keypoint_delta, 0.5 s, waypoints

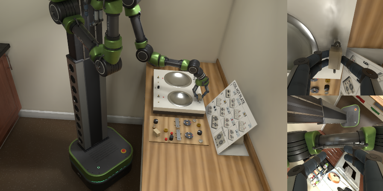R -214 452 1122, -33 88 34, 60 47 -65, 40, tips 0 -29 145, 12 28 146, -12 28 146. L 465 1084 1409, 3 99 -11, 100 -4 -3, 21, tips 0 19 145, 12 -18 146, -12 -19 146. Base. Camera 2049, 4 62 79, 100 -6 0

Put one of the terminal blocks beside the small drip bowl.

R500500500497498503502502497t500500500i500500500m500500500 L499505500487501501516501500t500485495i500512496m500513495 B500500500
